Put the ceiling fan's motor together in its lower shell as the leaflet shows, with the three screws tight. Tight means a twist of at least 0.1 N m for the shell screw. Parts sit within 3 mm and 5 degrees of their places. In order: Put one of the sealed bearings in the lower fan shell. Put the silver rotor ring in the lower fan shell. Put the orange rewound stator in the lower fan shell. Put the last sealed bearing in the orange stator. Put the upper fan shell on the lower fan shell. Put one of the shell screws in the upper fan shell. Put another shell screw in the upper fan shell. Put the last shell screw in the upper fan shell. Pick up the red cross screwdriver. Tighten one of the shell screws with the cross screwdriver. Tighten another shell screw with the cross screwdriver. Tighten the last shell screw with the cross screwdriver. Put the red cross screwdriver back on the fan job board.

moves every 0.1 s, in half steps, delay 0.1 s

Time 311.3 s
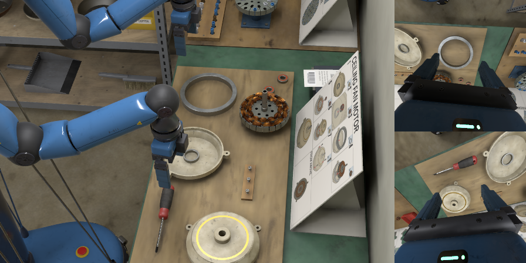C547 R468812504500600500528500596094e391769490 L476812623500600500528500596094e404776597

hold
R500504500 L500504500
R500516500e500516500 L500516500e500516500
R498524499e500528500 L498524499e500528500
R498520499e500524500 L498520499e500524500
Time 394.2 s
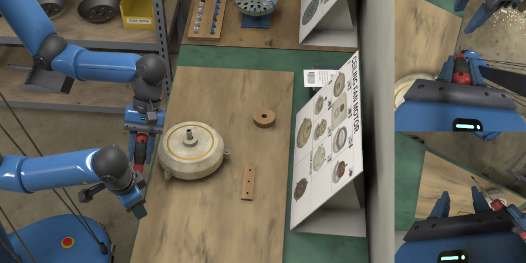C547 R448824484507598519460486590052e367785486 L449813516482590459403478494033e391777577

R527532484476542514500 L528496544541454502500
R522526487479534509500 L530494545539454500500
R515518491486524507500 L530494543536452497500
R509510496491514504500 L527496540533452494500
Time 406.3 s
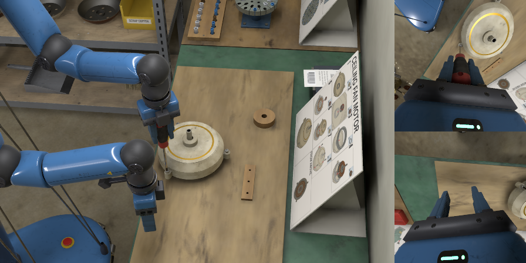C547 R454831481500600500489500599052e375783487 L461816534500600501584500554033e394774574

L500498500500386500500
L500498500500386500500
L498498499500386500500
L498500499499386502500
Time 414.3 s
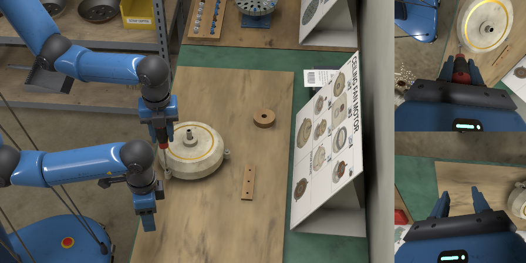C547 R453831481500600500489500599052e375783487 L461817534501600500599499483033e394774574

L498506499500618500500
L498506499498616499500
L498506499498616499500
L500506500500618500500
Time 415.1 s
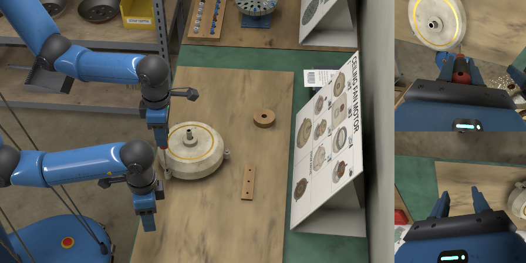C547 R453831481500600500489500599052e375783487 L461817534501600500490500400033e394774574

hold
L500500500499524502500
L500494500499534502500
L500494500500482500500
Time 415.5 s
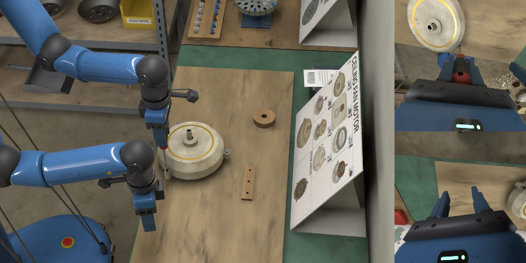C547 R454831481500600500489500599052e375783487 L461817534500600499479500402033e394774574

L498496499500420500500
L498498499499392502500
L498498499499386502500
L499498502500386500500
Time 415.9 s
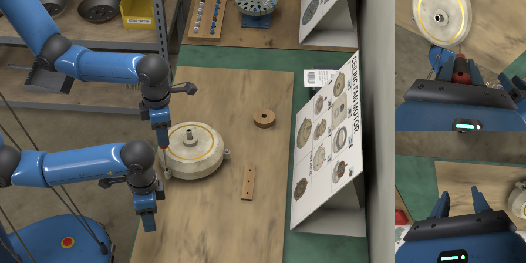C547 R454831481500600500489500599052e375783487 L461816534500600499537499407033e394774574

L499498502502386501500
L500500500502386501500
L500500500500386500500
L500498500500386500500
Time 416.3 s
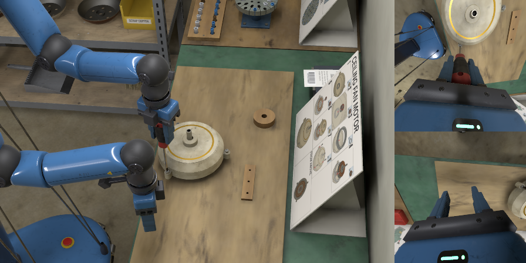C547 R454831481500600500489500599052e375783487 L461816534501600500595500470033e394774574

L498498499499386502500
L498500499499386502500
L500500500500386500500
L500498500500386500500
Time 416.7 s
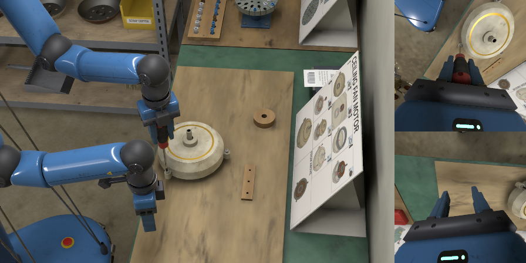C547 R454831481500600500489500599052e375783487 L461816534500600500584500554033e394774574

L500498500499386502500
L500498500499386502500
L498498499502386501500
L498500499502386501500
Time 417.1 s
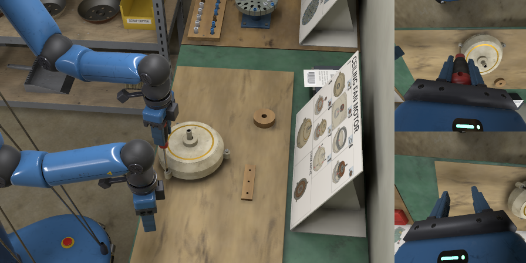C547 R454831481500600500489500599052e375783487 L461816534499600500512500599033e395774574

L500500500500386500500
L500498500500386500500
L500498500500386500500
L500498500500386500500
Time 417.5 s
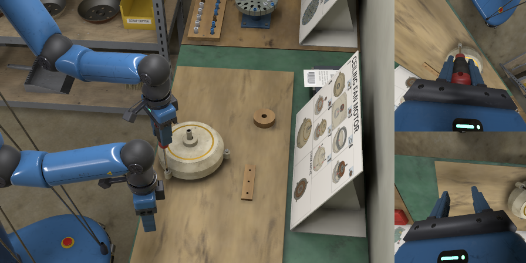C547 R454831481500600500489500599052e375783487 L461816534499600500431499572033e395774574

L499500502500390500500
L499506502500414500500
L498512499500448500500
L498508499500516500500
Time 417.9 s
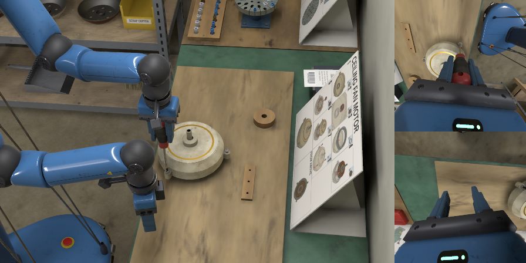C547 R454831481500600500489500599052e375783487 L461817534499600499400500508033e394774574

L498506499500582500500
L500508500500612500500
L500508500499616502500
L500506500500616500500
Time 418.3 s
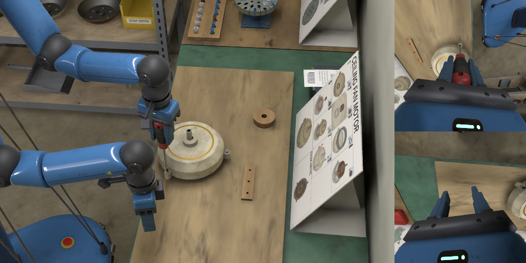C547 R453831481500600500489500599052e375783487 L461817534499600500422500562033e395774574

L499506502498618499500
L499506502500618500500
L498506499500616500500
L500506500500616500500
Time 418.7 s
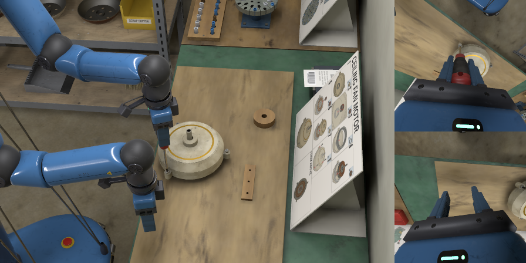C547 R453831481500600500489500599052e375783487 L461817534499600500498500600033e394774574

L500506500500616500500
L500506500500618500500
L500506500500618500500
L498506499498616499500
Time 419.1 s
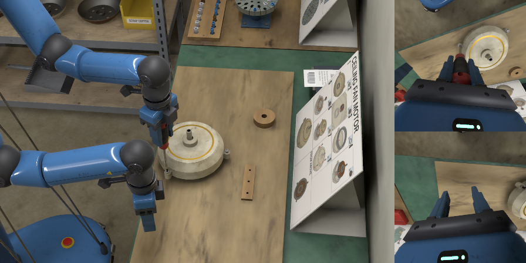C547 R453831481500600500489500599052e375783487 L461817534500600501576500565033e395774574

L498506499498616499500
L498506499500618500500
L500506500500618500500
L500506500498616499500
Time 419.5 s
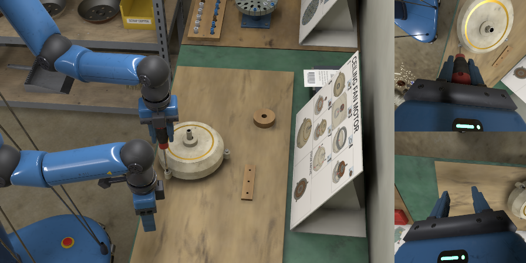C547 R453831481500600500489500599052e375783487 L461817534500600501599500483033e394774574

L500506500498616499500
L498506499500616500500
L498506499500618500500
L498506499498618499500
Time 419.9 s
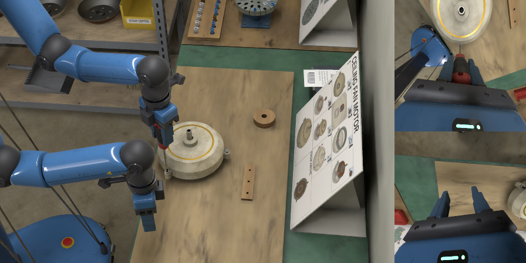C547 R453831481500600500489500599052e375783487 L461817534501600500550500413033e394774574

L498506499498608499500
L498506499500568500500
hold
L500506500499506502500
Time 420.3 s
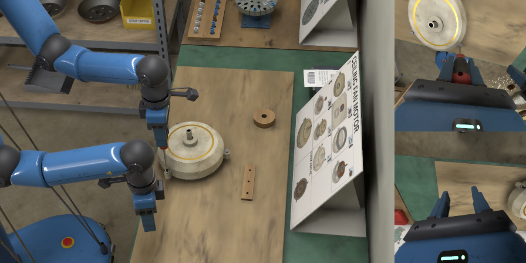C547 R453831481500600500489500599052e375783487 L461817534501600500490500400033e394775574

hold
hold
L498500499500524500500
L498494499500534500500
